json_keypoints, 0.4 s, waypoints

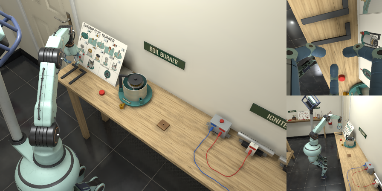R 472 385 127, -1 -1 -100, 74 -67 0, 37, tips 0 -27 133, 23 13 132, -23 13 132. Base. Camera -253 -797 1330, 50 40 -76, 63 -78 0
{"arm": {"points": [472.8, 385.7, 247.3, 451.0, 403.8, 127.3, 492.9, 365.4, 127.3], "thumb": [0.0, -26.6, 132.6], "index": [23.3, 13.0, 132.2], "middle": [-22.6, 12.9, 132.5]}, "base": [0.0, 0.0, 0.000]}

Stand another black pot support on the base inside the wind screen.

{"arm": {"points": [480.9, 417.1, 223.7, 470.0, 443.4, 103.7, 491.8, 390.9, 103.7], "thumb": [0.0, -26.5, 132.6], "index": [23.4, 12.9, 132.1], "middle": [-22.7, 12.9, 132.4]}, "base": [0.1, -0.2, 0.000]}
